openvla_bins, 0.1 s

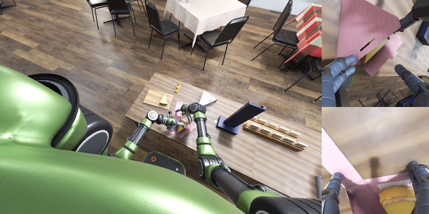R 188 79 977, 0 47 88, 75 59 -31, 126, tips 0 -75 146, 12 74 147, -12 74 147. L 126 152 860, 56 44 70, 82 -18 -54, 76, tips 0 47 145, 12 -46 146, -12 -47 146. Base. Camera 1655, 0 -47 -88

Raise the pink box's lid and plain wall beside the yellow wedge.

128 128 128 128 128 128 238 128 128 128 128 128 128 128 128 128 129 129 129 128 128 128 154 128 128 128 128 128 128 128 128 128 128 128 128
